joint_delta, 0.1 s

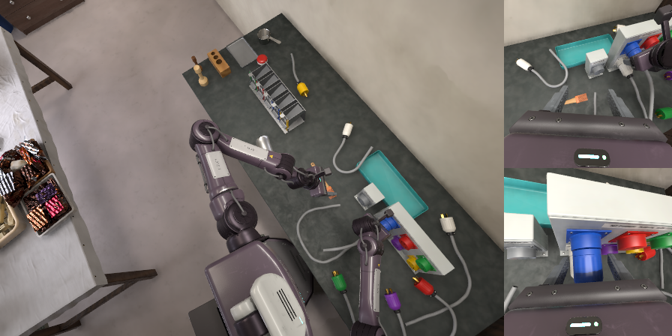R joints 37 9 -64 78 -18 -82 67, 562 1 155, 52 -21 -82, 9 -95 30, 74. L joints 57 89 -85 134 -24 -28 92, 444 245 278, 63 -23 -75, -34 -94 0, 74. Torso joints 898. Base. Camera 170 75 1393, 2 33 -94, 89 -44 -13

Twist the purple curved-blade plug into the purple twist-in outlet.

R490503512534492474495500 L500501500501501500500500 B500500500
